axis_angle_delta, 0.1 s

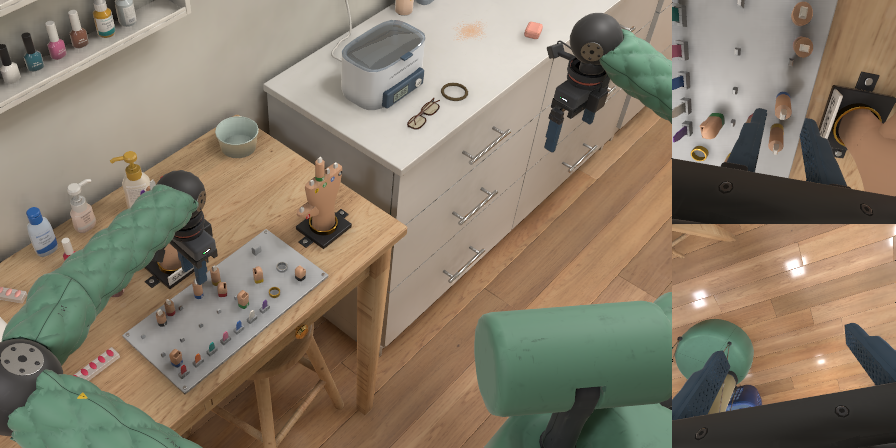R 463 -631 268, 0 0 -100, 0 -100 0, 110. L 811 28 76, 0 0 -100, 100 3 0, 34. Base. Camera -106 528 1313, 49 -47 -74, -68 -73 1

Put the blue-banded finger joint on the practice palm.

right position: 0.0 0.0 0.0; rotation: -0.99 0.10 0.06 0.1
left position: -0.1 0.0 -0.6; rotation: 0.11 0.11 0.99 0.5; gripper: 3.1
base: 0.0 0.0 0.0
